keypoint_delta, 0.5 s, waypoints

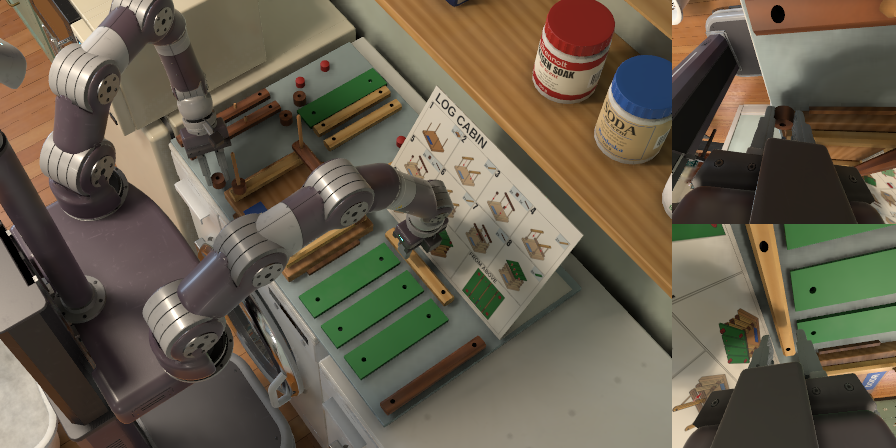R 110 1615 904, -10 98 15, -82 0 -57, 35. L -304 1639 1096, 15 91 -39, 94 -1 34, 27. Base. Camera 1694, -2 86 51, 100 3 0

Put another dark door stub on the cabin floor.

R500500500 L485293471529495540580507560 B500500500
